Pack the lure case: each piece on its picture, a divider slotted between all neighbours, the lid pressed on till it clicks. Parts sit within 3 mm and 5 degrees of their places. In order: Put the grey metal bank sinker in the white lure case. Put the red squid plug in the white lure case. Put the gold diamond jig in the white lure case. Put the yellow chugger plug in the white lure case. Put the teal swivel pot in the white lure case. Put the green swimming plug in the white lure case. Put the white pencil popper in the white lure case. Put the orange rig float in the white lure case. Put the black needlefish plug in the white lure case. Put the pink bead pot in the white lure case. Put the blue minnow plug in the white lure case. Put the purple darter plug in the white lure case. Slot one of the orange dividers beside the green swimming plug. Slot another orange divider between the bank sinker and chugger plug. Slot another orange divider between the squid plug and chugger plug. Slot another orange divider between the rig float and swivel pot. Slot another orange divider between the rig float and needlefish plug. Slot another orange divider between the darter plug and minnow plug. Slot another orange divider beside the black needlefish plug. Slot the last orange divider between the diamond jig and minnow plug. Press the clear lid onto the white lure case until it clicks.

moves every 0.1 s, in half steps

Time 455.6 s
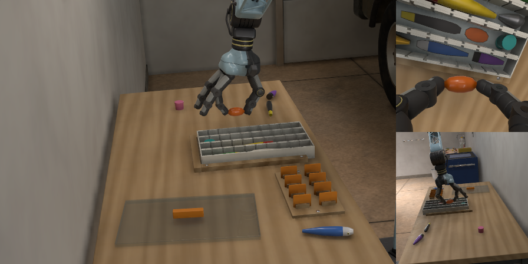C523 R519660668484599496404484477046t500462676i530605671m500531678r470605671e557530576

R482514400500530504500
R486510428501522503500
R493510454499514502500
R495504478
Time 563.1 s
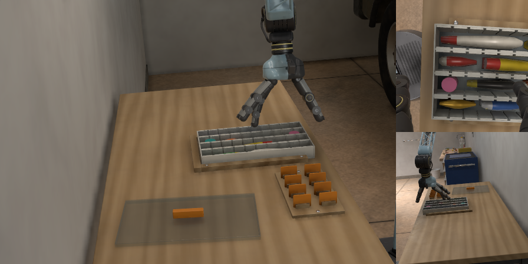C523 R554662652501596471400499494153t500407676i530624657m500590678r470624657e550516587

hold
hold
R494500494506500499500
R488500485514500497500
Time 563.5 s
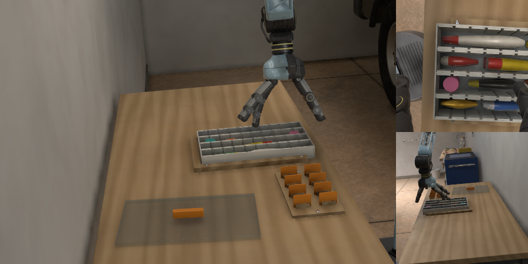C523 R554662652502596472400500494153t500407676i530624657m500590678r470624657e550516587

R479500466525500494500e547448454
R473500455535500493500e564434441
R471506456534500495500
R478516463528500496500
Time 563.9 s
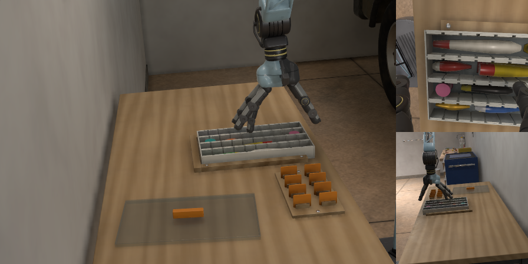C523 R549663645506599492400505495153t500407676i530624657m500590678r470624657e561506576

R486522477518500497500
R492520490510500499500
hold
R500504500
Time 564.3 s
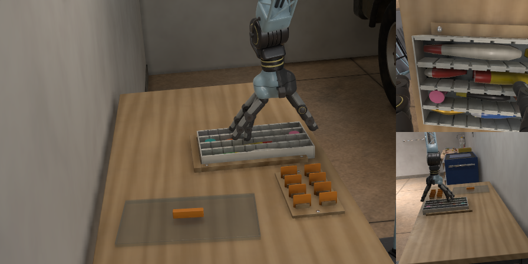C523 R547667642507600500400507496153t500407676i530624657m500590678r470624657e565508572

hold
hold
R500510500
R500520500
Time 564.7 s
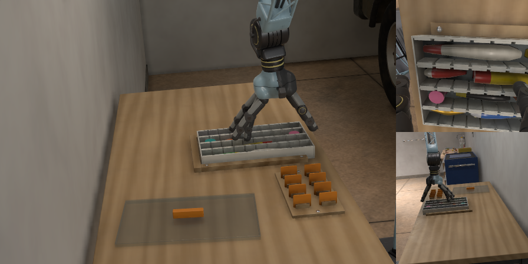C523 R547667642507600500400507496153t500407676i530624657m500590678r470624657e565509572

R500520500
R500512500
hold
hold
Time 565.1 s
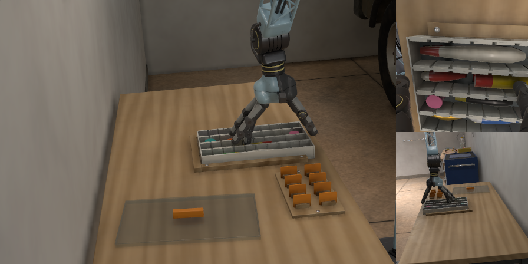C523 R547670642507600500400507496153t500407676i530624657m500591678r470624657e565511572

hold
R502502501498498499500
R503500502498496499500
R505502503501494498500
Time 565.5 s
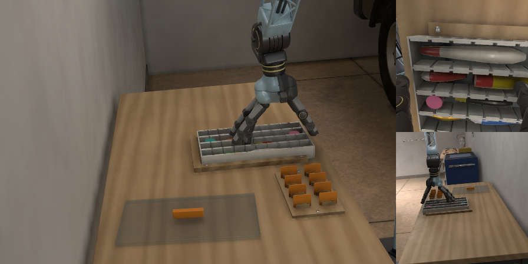C523 R548670642506600500400506495153t500407676i530624657m500591678r470624657e565512572

R505502503501494498500t500500499
Rm500499500
hold
R501498503m500498501
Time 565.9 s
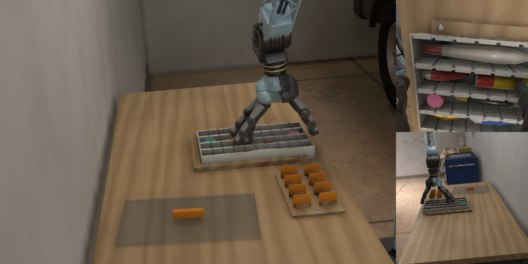C523 R548670642506600500400506492153t500408676i530624657m500592677r470624657e565512571

R502492501m500497501
R500480500e507484497
R494470501498500499500e503474502
R473466509490500501500m500501500e480472528
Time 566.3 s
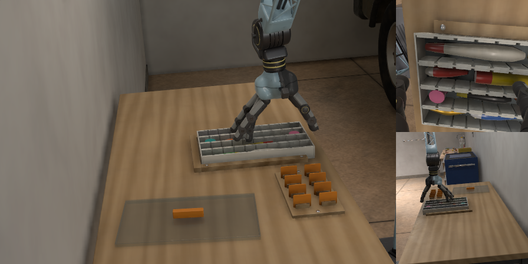C523 R548667642507600500401507492153t500407676i530624657m500589678r470624657e566509571

R449468518482502503500e456476553
R425480531472502504500e435500568
R411492534466502505500e416512594
R419502532469504504500e418516602
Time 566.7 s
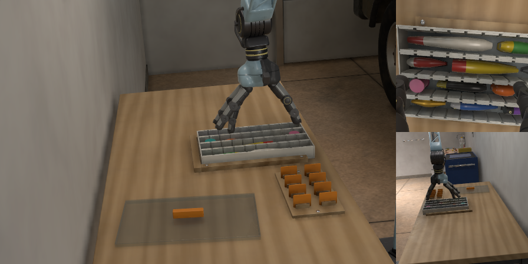C523 R534662647504598483400503492153t500407675i530624657m500591678r470624657e554508584

R435502526475504503500e437510588
R460500515483502504500e462508554
R482500506
R497500501
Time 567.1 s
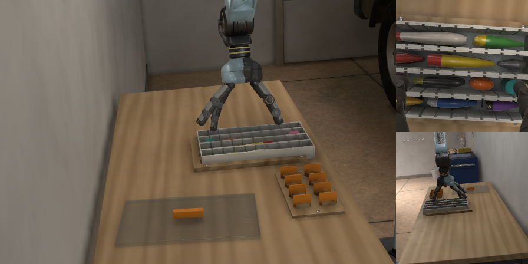C523 R525662650502596471400500494153t500407675i530624657m500591678r470624657e545509596

hold
hold
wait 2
R499500497
hold
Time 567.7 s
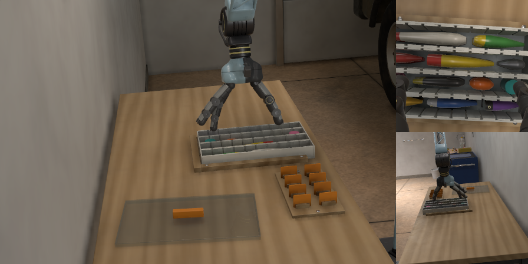C523 R525662650502596471400500494153t500407675i530624657m500591678r470624657e545509596

R501500498
hold
hold
R510500492506500501500
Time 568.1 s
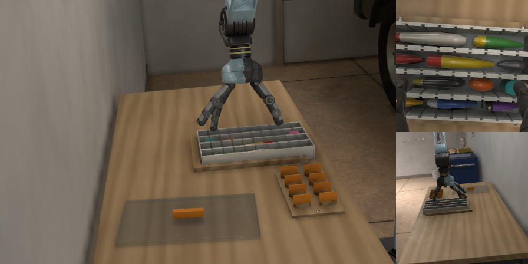C523 R525662650501596471400500494153t500407675i530624657m500591678r470624657e545509596

R522500483513502506500
R542498470523500512500e550464442
R557498460533500515500e565446437
R561506462534500514500e569458430
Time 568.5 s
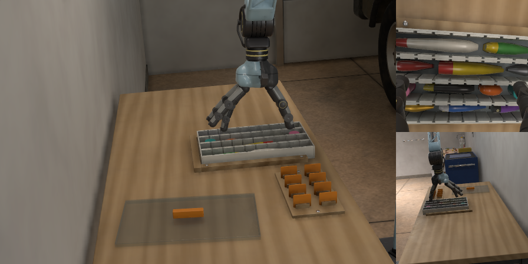C523 R534663644493599488400492494153t500407675i530624657m500591678r470624657e554503586

R551516470529500511500e567496422
R529522483519498507500e547520439
R511520493e523524467
R503512499
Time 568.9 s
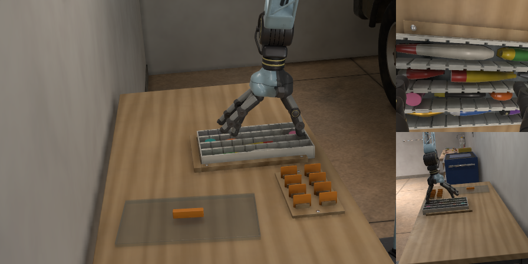C523 R539666641489599499401489492153t500407675i530624657m500591678r470624657e564504575

hold
hold
hold
R498510499
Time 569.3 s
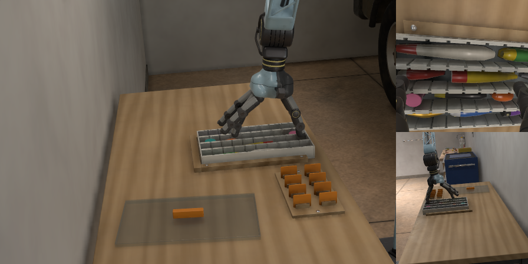C523 R539667641489599499401489492153t500407675i530624657m500591678r470624657e564505574

R498520499
R500518500
R500510500
hold
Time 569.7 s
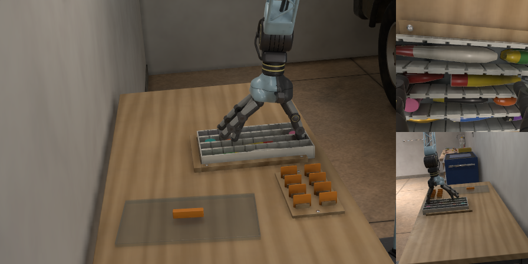C523 R539670641489599499401489492153t500407675i530624657m500591678r470624657e563508574

hold
R500502500t500501501
hold
hold
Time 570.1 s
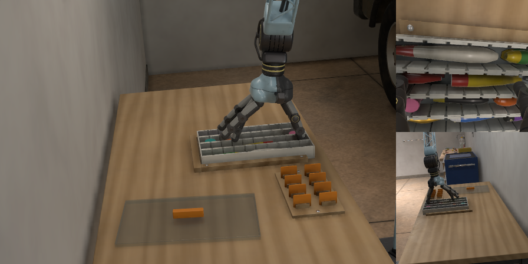C523 R539670641489599499401489492153t500406675i530624657m500591678r470624657e563508574

R499500502499502502500t500502501
R498500503499504502500
R497500505502506501500t500502501
R495500504502506501500t500503501
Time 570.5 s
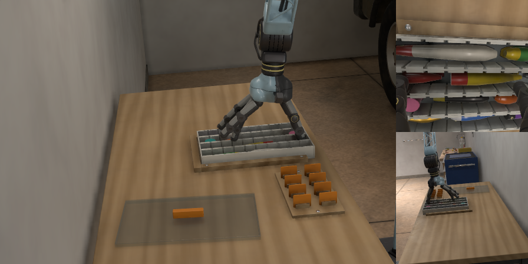C523 R539670641489599500401489495153t500406676i530624657m500591678r470624657e562508575

hold
hold
R500498500499500502500t500502501
R500492500
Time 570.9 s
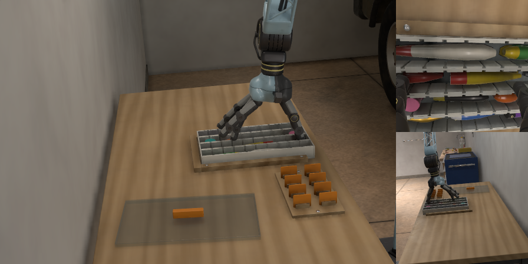C523 R539669641489599499401489496153t500408676i530624657m500591678r470624657e562507576

R500482500
R502472504t500501500e508478502
R516466512492500498500t500499500e491472523
R531466522482498491500e465472549
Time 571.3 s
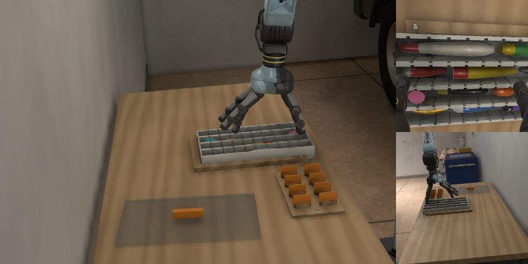C523 R541664643490599496401490496153t500408676i530624657m500591678r470624657e562502577

R546478535472498488500e442498568
R557494545466496486500e425526583
R556504542469496486500e426534586
R544504532474496489500e438530582
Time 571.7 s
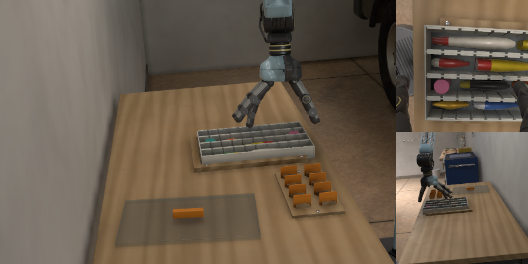C523 R551662650499597476400498495153t500407676i530624657m500591678r470624657e549505592

R528502520484498492500e462518554
Re483508527
hold
hold
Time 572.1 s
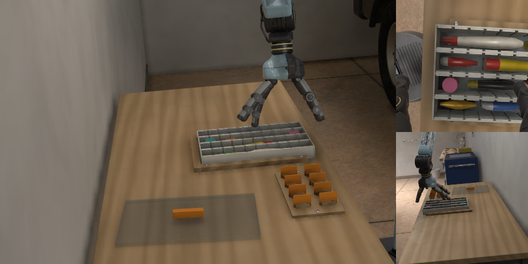C523 R554662651501596471400500494153t500407676i530624657m500591678r470624657e545507598

hold
hold
R500500500
R499500502
hold
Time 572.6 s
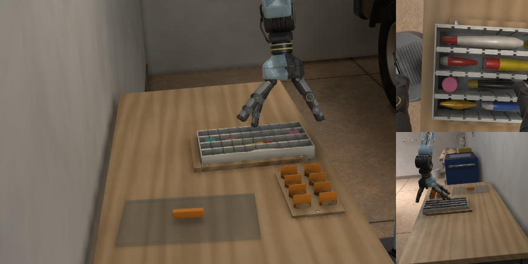C523 R554662652501596471400500494153t500407676i530624657m500591678r470624657e544507598

hold
hold
R501498491500496500500t500502500m500497500
R502494482500490500500t500506500m500494500
R500488465503480502500t500509499m500491500
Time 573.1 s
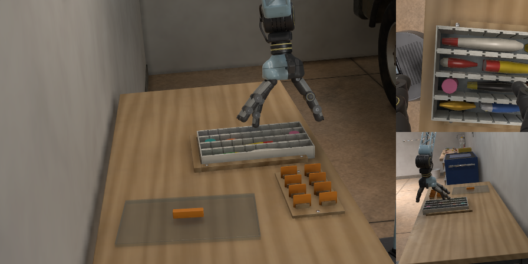C523 R554662650502596471400500491153t500410677i530624657m500587678r470624657e545506597

R500484451505472503500t500510499m500490500e547478439
R498484438507466504500t500509499m500490500e559476426
R499486433507464504500t500508499m500490499e564476427
R498488431507464504500t500507500m500490500e566474430
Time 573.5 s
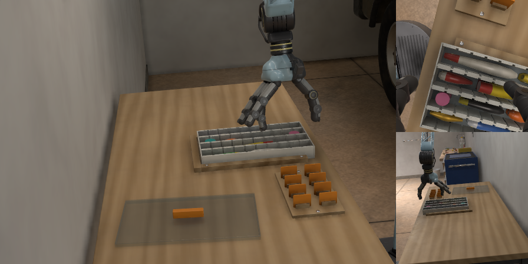C523 R554659638506597476405498469129t500422676i530624657m500574678r470624657e557501584

R500492432507462504500t500507500m500490500e569480434
R500492432506462506500t500507500m500489500e568482439
R500492432504462505500t500507500m500489500e568482443
R500490432504462505500t500507500m500489500
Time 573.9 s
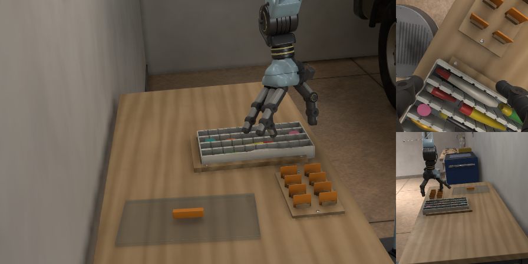C523 R554657624508598482417497444108t500430676i530624657m500561678r470624657e571497571

R500494432503462507500t500508500m500489500
R500492432505462508500t500509500m500489500
R500492432503462507500t500509500m500488500e570486454
R501492430502462508500t500509500m500488500
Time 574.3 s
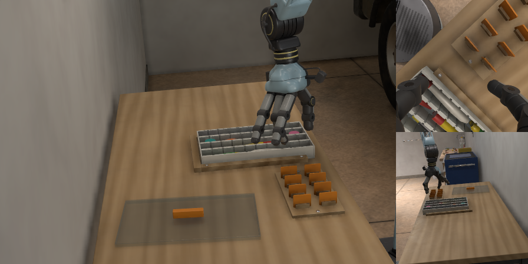C523 R554655610508599487436495423086t500438676i530624657m500548678r470624657e585493562

R500494432502462508500t500509500m500488500
R500492432502462508500t500509500m500488500
R501492433500462507500t500509500m500488500
R501492433500462507500t500510500m500488500e559492473
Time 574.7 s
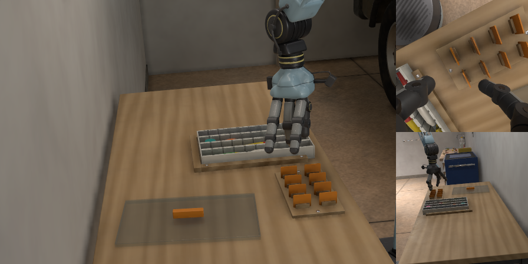C523 R554654596506599490459493409062t500448676i530624657m500534678r470624657e597491555

R500492432499462509500t500511500m500489500e558496475
R500492432499462509500t500512500m500489500e556494478
R500492432498462508500t500512500m500494500e551494482
R501492437499464506500t500512500m500494500
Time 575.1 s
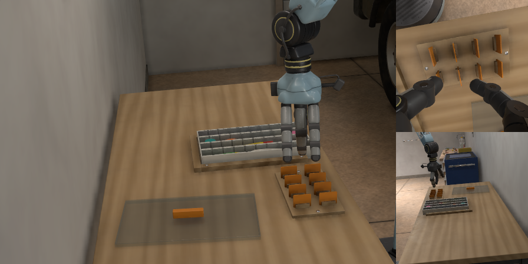C523 R554652582502600491487491401038t500461676i530624657m500521678r470624657e609490551

R500492446499468506500t500512500m500495500
R499494460499478506500t500512499
R499496476498486503500t500513499
R500498488t500503499m500496499
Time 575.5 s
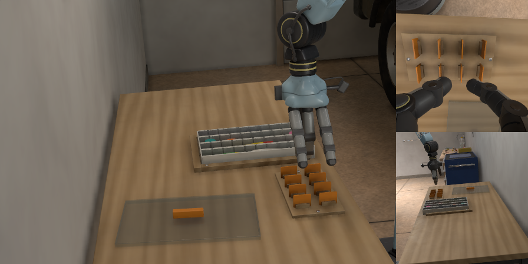C523 R554651573500600491504491401019t500474676i530624657m500517678r470624657e614489549

Rt500507497i500496503m500488495r500496504
Rt500502500i500501500m500501500r500501500
Rt500503501m500504501
R500502500t500502501i500502499r500501499
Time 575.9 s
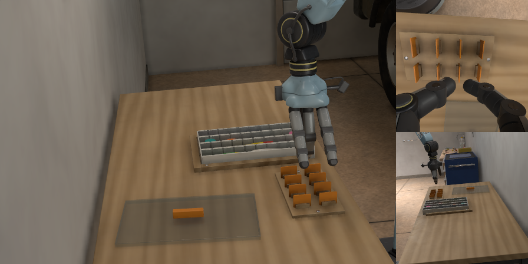C523 R554651572501600490505490401012t500478675i530625657m500514677r470624658e615488549

R509510489t500501500m500499500
R520522475t500506497i500496503m500488495r500498501
R538542453500498500500t500501500i500499500m500501500r500502498e531532479
R548560441t500501501i500501499r500504496e537546474
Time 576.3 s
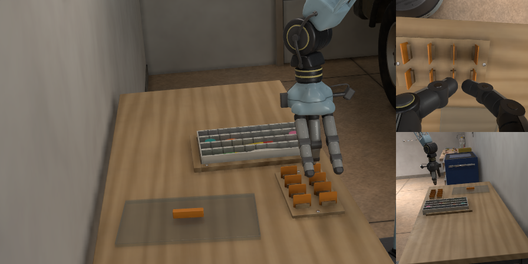C523 R558656567501600490505490401004t500482674i530620661m500509675r470620661e617492547

R544568447i500503497r500503497e533554473
R529566464i500503497r500505496
R514550485i500505496r500503497
R502532497i500505496
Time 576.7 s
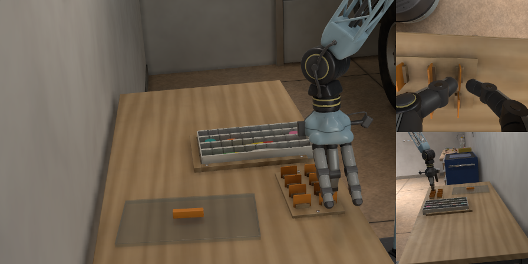C523 R564669559501600491506491401012t500481676i530620662m500516678r470622660e622502543

R499518502r500504496
R500510500i500503497r500503497
R500506500
hold
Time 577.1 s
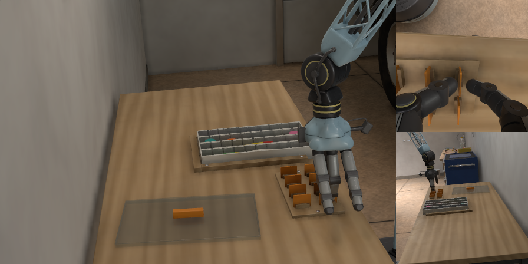C523 R564671559501600490506490401012t500481676i530624657m500516678r470620661e621505542

Rr500503497
hold
Rt500502500m500499501r500505495
R499500502500502500500t500505500m500496500
R501500503500504500500t500505500m500495500
Rt500505500m500495500
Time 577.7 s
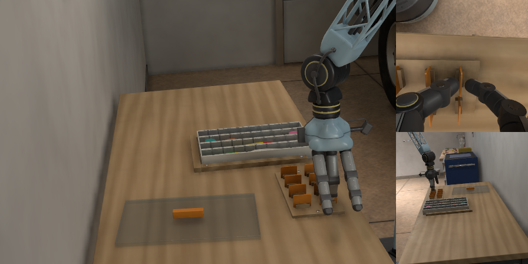C523 R564672559501600490504490401006t500485676i530625657m500513678r470619662e621505542

R500502500t500505500m500495500
R500504500t500505500m500495500
R500502500t500502499m500497499r500505495
R500490500t500503498i500494505m500494497r500502498
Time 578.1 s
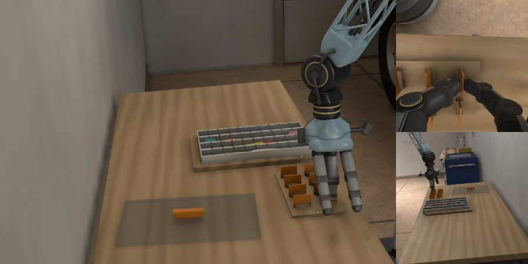C523 R564672559501600490504490401000t500488676i530625657m500511679r470619662e620505542

R499474502i500493506r500499501
R495454509500504500500t500505498i500493506m500493497r500498502e509460508
R488440519500512500500i500492506r500498501
R474446545500528500500i500492506r500498501
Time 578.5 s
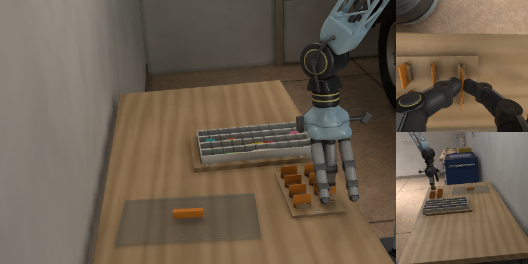C523 R563664561500600490501490400000t500488676i530617664m500510678r470616665e621498544

R456462572500546500500i500492505r500498501
R444482595500560500500t500504499i500493504r500494504e429486527
R438492605501566498500i500495503r500493505e422498527
R437498607501568498500e416504530
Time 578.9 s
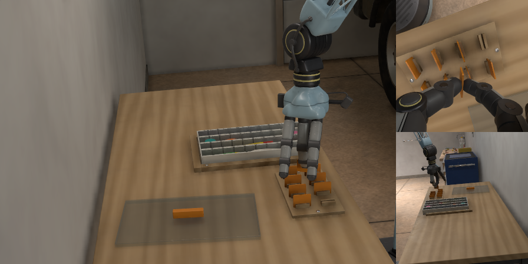C523 R553658579496599491462490408000t500488676i530608669m500510678r470611668e608493550

R435500610500570500500i500498502r500496502e409504538
R435500610502570501500e406502546
R436500611502570501500e404500553
R436502608500570500500i500499500r500499501e407502556
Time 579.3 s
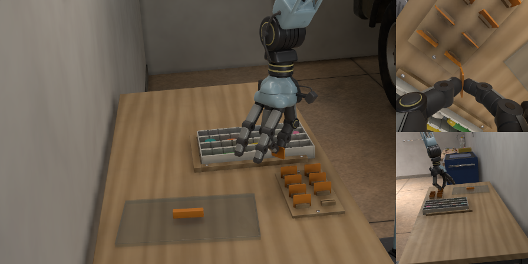C523 R539659601493600494422490438000t500488676i530606671m500510678r470606670e589493559

R436504608500568500500e408506561
R438510605500566500500e411510565
R441514595502562501500e419510563
R458514573502546501500e439512549
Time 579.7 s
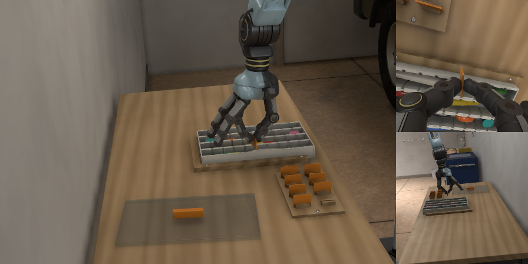C523 R527661623491600498402491481000t500488676i530605671m500510678r470606671e570495572

R472508546500530500500e461508533
R487504520500514500500e481504516
hold
hold
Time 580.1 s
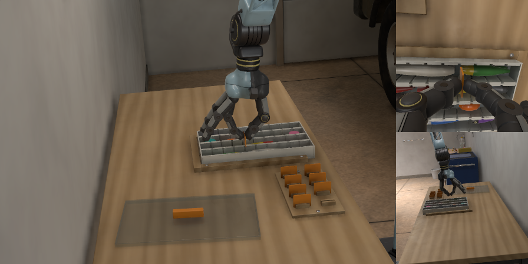C523 R523662629491600499401491495000t500488676i530605671m500510678r470605671e564496577

hold
hold
R502506501502500501500
R502512501502502501500
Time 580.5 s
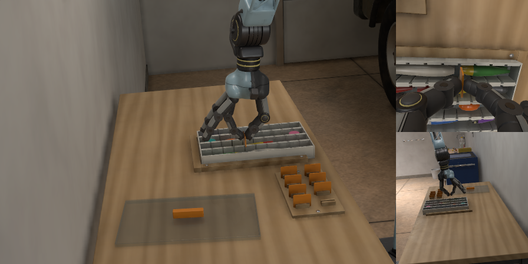C523 R523662629490600500401490494000t500488676i530605671m500510678r470605671e565497577

R503522499502502501500
R501526498502502501500
R501524498
R500518500t500503499m500495498
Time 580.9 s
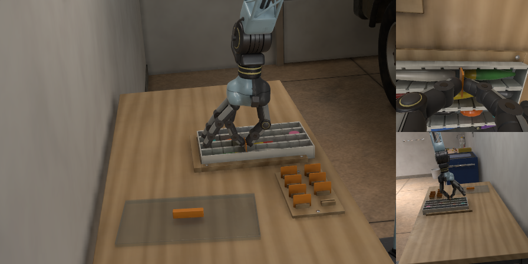C523 R523667629490599501401490495000t500488676i530605671m500510678r470605671e564501575

R501514503t500501500m500498500
R501508503t500499500m500501500
R500504500
R500502500t500499500
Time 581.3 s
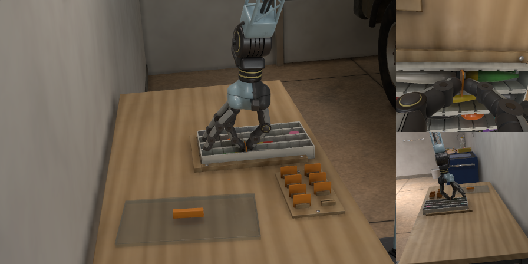C523 R523669629490599501401490495001t500487676i530605671m500511678r470605671e563503575

R500502500t500499500m500501500
Rt500497500m500503500
Rt500494500i500506496m500506500r500506496
Ri500512492m500504500r500512491
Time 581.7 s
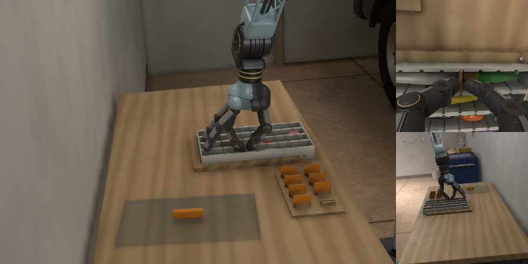C523 R523669629490599501401490495006t500485676i530606670m500514678r470606671e563503575

Ri500515490r500514490
Ri500512491r500512491
Ri500508494r500508493
R500494500r500505496
